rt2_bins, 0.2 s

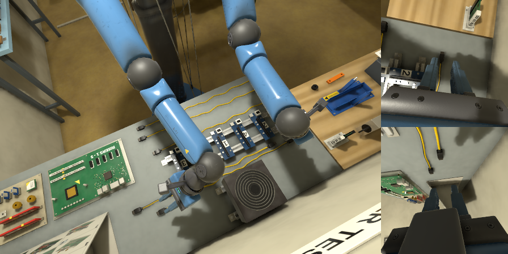R 692 -266 134, 8 -69 -72, 99 11 0, 27. L 670 237 141, 0 53 -85, 100 0 0, 27. Base. Camera 762 -170 777, -39 11 -91, 41 91 -7

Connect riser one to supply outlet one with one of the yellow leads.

0 128 128 113 128 128 128 181 128 128 113 128 128 128 181 128 128 128
